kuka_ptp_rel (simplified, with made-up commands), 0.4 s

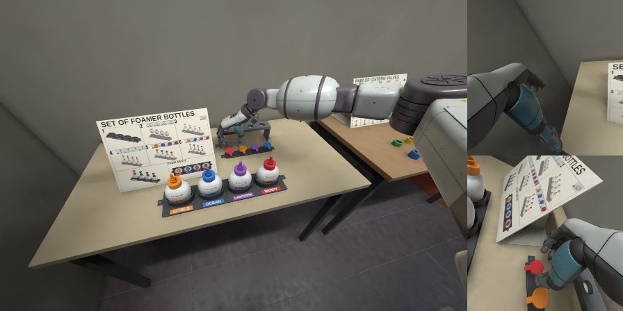R joints 118 47 -104 89 107 -43 -26, 803 -156 96, -1 0 -100, 49 87 0, 48, tips 22 24 153, 33 92 154, 9 92 155. L joints 5 107 41 121 76 -92 81, 605 462 401, -1 0 -100, -73 -68 1, 119, tips 21 14 152, 30 -130 154, 6 -130 154. Torso joints 439. Base. Head -14 44. Camera 216 -19 578, 70 -18 -69, -25 -97 0

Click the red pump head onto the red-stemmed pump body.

R: PTP_REL {A1 -0.69, A2 -1.25, A3 -0.86, A4 -1.25, A5 0.11, A6 1.27, A7 -0.40}
R: GRIP(47.7)
L: PTP_REL {A1 -0.01, A2 -0.16, A3 -0.05, A4 -0.17, A5 -0.08, A6 0.09, A7 -0.23}
